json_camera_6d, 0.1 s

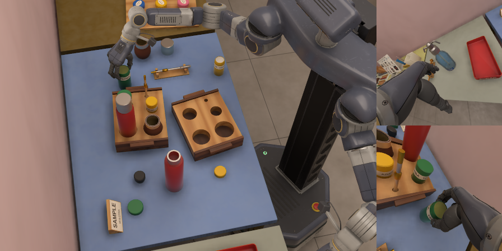R -256 -211 2009, -2 55 84, -68 61 -41, 44, tips 15 17 124, 24 76 125, 6 76 125, -10 40 62, -21 40 55. L 334 405 1408, -1 55 84, 80 -50 34, 96, tips 15 12 123, 21 -106 124, 4 -106 125, -13 -107 122, -28 -104 102. Base. Camera 1657, 1 -55 -84
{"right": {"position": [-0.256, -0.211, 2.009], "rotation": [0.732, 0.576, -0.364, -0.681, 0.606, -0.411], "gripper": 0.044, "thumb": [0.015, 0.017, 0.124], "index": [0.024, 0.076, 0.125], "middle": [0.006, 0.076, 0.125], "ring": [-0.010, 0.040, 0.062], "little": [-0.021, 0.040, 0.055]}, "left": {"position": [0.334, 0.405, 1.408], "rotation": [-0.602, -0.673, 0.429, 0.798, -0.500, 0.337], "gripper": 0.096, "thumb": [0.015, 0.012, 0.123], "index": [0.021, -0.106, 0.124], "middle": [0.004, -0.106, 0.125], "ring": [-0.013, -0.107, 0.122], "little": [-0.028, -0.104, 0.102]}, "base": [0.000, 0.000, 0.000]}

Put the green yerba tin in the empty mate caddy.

{"right": {"position": [-0.253, -0.218, 2.000], "rotation": [0.747, 0.562, -0.355, -0.664, 0.619, -0.418], "gripper": 0.029, "thumb": [0.018, 0.049, 0.115], "index": [0.022, 0.058, 0.121], "middle": [0.006, 0.059, 0.120], "ring": [-0.010, 0.040, 0.059], "little": [-0.020, 0.040, 0.054]}, "left": {"position": [0.334, 0.404, 1.407], "rotation": [-0.602, -0.673, 0.429, 0.798, -0.499, 0.338], "gripper": 0.096, "thumb": [0.015, 0.012, 0.123], "index": [0.021, -0.106, 0.124], "middle": [0.004, -0.106, 0.125], "ring": [-0.013, -0.107, 0.122], "little": [-0.028, -0.104, 0.102]}, "base": [0.000, 0.000, 0.000]}
